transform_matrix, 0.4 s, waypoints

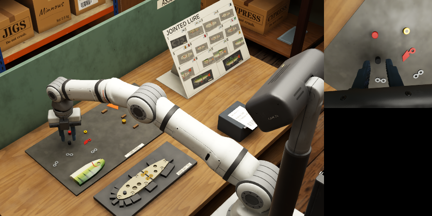R 781 140 45, -1 -1 -100, -65 -76 1, 28. Base. Camera -351 843 1312, 52 -55 -66, -73 -69 0
matrix: 0.760 -0.649 -0.007 0.781 -0.649 -0.760 -0.006 0.140 -0.002 0.009 -1.000 0.045; gripper: 0.028
base: 0.000 0.000 0.000

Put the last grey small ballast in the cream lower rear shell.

matrix: 0.760 -0.649 -0.007 0.782 -0.649 -0.760 -0.006 0.140 -0.002 0.009 -1.000 0.029
